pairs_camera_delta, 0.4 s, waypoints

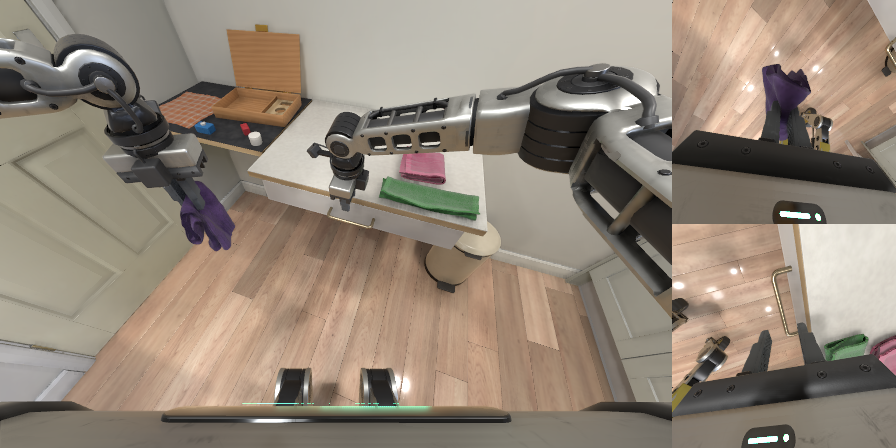R 33 -64 583, 7 44 89, 33 -86 40, 37. L -265 -39 414, 0 62 79, 99 -11 9, 11. Base. Head 0 52. Camera 572, 0 -62 -79

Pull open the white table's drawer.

R: position x=+8 y=+48 z=+67 rotation rx=+11.4 ry=+3.4 rz=-2.5 grip=-7 | L: position x=+0 y=+0 z=+0 rotation rx=+0.0 ry=+0.0 rz=-0.1 grip=-5 | base forward=+0 left=+0 turn_left=+0.0 | head pan=-0.1 tilt=-0.1
